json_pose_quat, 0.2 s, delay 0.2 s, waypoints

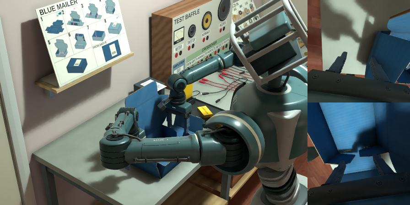R 458 -129 887, -4 0 -100, 100 0 -4, 74. L 453 166 893, 0 -11 -99, -1 -99 11, 63. Base. Camera -376 1104 1858, 53 -68 -50, -79 -61 -1
{"right": {"position": [0.458, -0.129, 0.887], "rotation": [0.014, -0.708, -0.706, 0.017], "gripper": 0.074}, "left": {"position": [0.453, 0.166, 0.893], "rotation": [0.054, 0.999, -0.006, 0.000], "gripper": 0.063}, "base": [0.000, 0.000, 0.000]}

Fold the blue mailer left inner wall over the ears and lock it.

{"right": {"position": [0.459, -0.120, 0.871], "rotation": [0.007, -0.704, -0.710, 0.011], "gripper": 0.060}, "left": {"position": [0.453, 0.160, 0.893], "rotation": [0.042, 0.999, -0.006, -0.003]}, "base": [0.000, 0.000, 0.001]}
